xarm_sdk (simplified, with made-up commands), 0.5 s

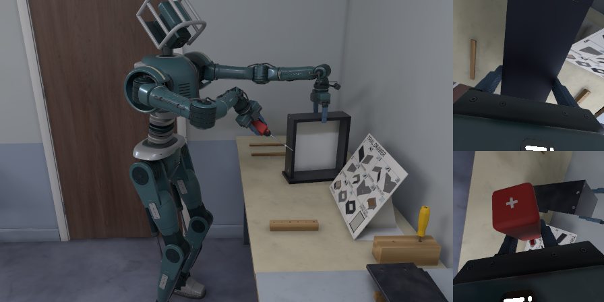R 419 68 290, 39 52 -76, 38 66 65, 42. L 635 297 297, 2 1 -100, 50 -87 0, 95. Base. Camera 876 -1517 829, -34 87 -36, 93 36 -1
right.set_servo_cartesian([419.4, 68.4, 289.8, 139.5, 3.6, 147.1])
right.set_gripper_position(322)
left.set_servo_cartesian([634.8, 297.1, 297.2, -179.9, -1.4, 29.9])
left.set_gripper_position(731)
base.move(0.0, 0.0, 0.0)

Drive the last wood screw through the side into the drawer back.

right.set_servo_cartesian([380.2, 98.7, 297.8, 141.4, 18.4, 162.5])
right.set_gripper_position(247)
left.set_servo_cartesian([633.8, 296.0, 296.3, -180.3, -0.7, 29.7])
left.set_gripper_position(654)
base.move(-0.1, 0.1, 0.0)
